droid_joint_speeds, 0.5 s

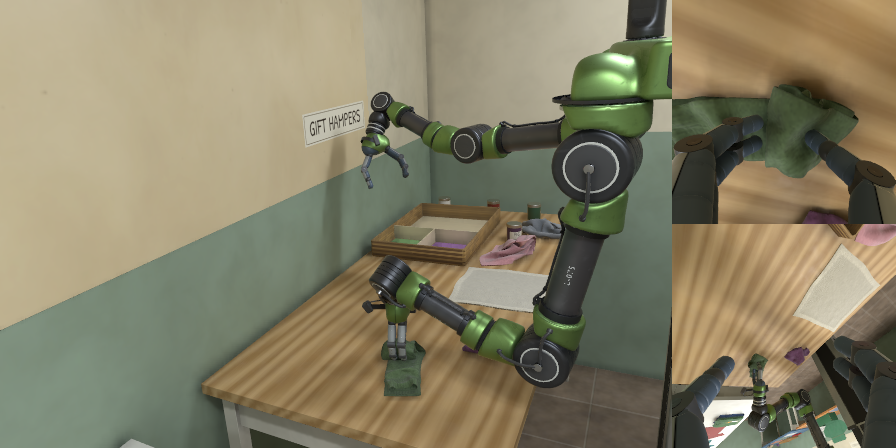R joints 17 74 39 39 -109 150, 714 -334 1133, -42 22 -88, -76 -61 21, 100, tips 0 -59 146, 12 57 147, -12 58 147. L joints -6 5 108 39 -94 120, 501 106 816, 1 -3 -100, 25 -97 3, 41, tips 0 30 146, 12 -29 147, -12 -29 146. Torso joints 568. Base. Camera 20 1164 1500, 49 -82 -29, -87 -49 -8

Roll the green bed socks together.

[0.00, 0.00, 0.00, 0.00, 0.00, 0.00, 0.21, 0.000, 0.000, 0.000, 0.000, 0.000, 0.000, 0.000, 0.000, 0.000, -0.07, 0.04, 0.00, -0.19, -0.09, 0.05, 0.67, 0.000, 0.000, 0.000, 0.000, 0.000, 0.000, 0.000, 0.000, 0.000, 0.000, 0.000, 0.000, 0.000]
